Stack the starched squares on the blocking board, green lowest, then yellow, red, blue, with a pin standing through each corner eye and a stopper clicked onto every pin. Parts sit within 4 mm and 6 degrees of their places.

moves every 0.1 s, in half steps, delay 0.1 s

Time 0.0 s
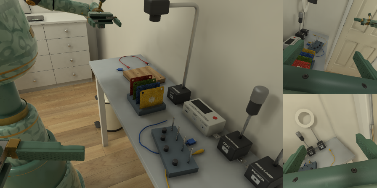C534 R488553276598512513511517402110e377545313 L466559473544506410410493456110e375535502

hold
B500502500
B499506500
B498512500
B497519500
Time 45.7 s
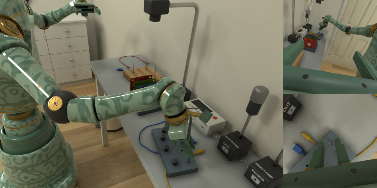C534 R546623352542590487470500405024e451585357 L431559532544507410411493456110e342586582

hold
R500500500
R500498500502500499476
hold
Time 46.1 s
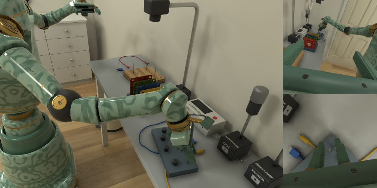C534 R548627352542590486470500405024e452585359 L431559532544507410411493456110e342586582

hold
hold
hold
hold
R499480498
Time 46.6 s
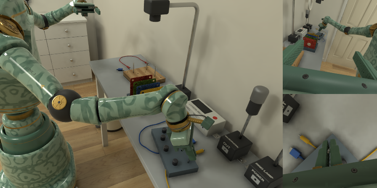C534 R548627352543589487470500405005e452585359 L431559532544507410411493456110e342586582

R498458501
R499448506499498498500
R501446514498498494500
R502442539499494486500
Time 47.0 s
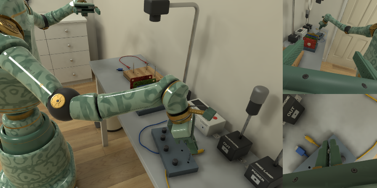C534 R548619353544589487471500404005e453583358 L431559532544507410410493456110e342586582

R502442564498488478500
R501452586497482477500
R499464600498478478500
R496478609501476482500e495524514
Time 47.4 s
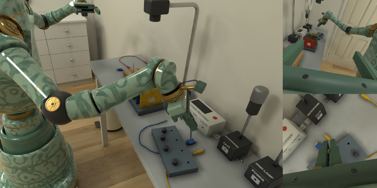C534 R548607368558581490481502402005e450584355 L431559532544507410410493456110e342586582

R495488611502474486500e500526523
R492494613501474489500
R489498613501476489500
R485500611501476492500
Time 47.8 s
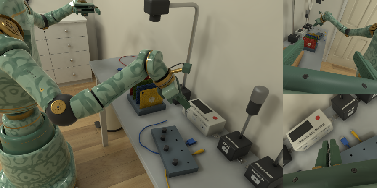C534 R547605393567574502500503400005e450589359 L431559532544507410410493456110e342586582

R482502610504476495500
R479502610502476496500
R475504608500476497500e510522543
R472506608502478499500e510522548
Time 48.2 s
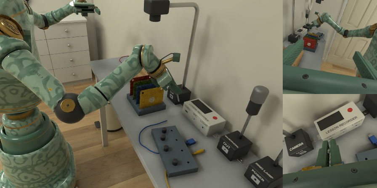C534 R543605417569571515518503402005e452593366 L431559532544507410410493456110e342586582

R470506607502478499500e510518548
R466506605500478500500
R461508604500480503500
R457506602498482504500
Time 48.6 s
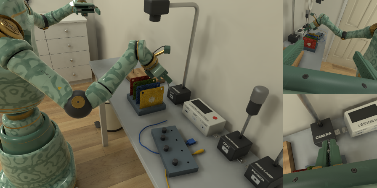C534 R536607441565571526534503406005e454597377 L431559532544507410410493456110e342586582

R453508602498480507500
R449510598496482508500e508506562
R447512595493482511500e504506568
R442516591490482513500
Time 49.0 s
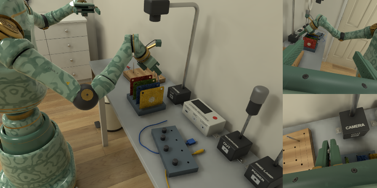C534 R526609463557575533547503412005e456599389 L431559532544507410411493456110e342586582

R438522586489484516500
R439528575486486518500
R447532562484486518500
R459530545487488515500
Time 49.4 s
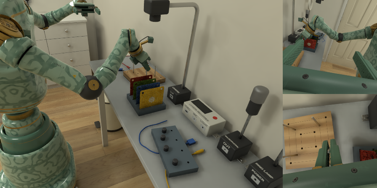C534 R513615481544585531557501418005e457598404 L431559532544507410411493456110e342586582

R471524531489492511500
R483514514493496508500
hold
hold
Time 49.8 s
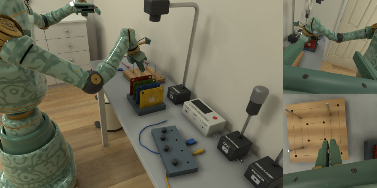C534 R507620487535590527561500421005e457597412 L431559533544507410410493456110e342586582

R500498500
hold
R501500502
R502502503
R501506502
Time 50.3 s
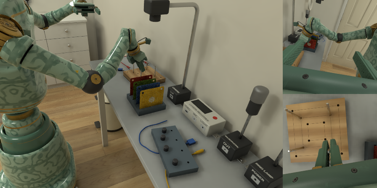C534 R508620487535590527561500421005e457597412 L431559532544507410411493456110e342586582

R500508500
R499510498
R499510498
R499514498
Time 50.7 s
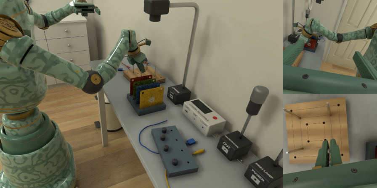C534 R508621487535590527561500421005e457597412 L431559532544507410411493456110e342586582

R500518500
R500500500500500500500
hold
hold
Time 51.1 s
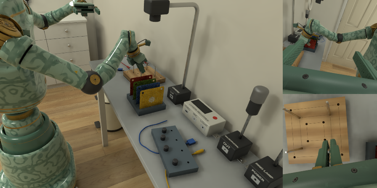C534 R508622487536589527561500421005e457598412 L431559532544507410411493456110e342586582

hold
hold
hold
R498494501500500500500
R498490501
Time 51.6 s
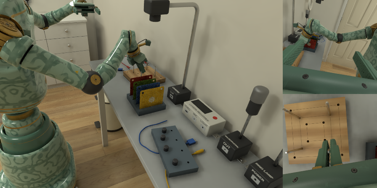C534 R508622487536589527561500421005e457598412 L431559532544507410411493456110e342586582

hold
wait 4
R499498498
R500498497
hold
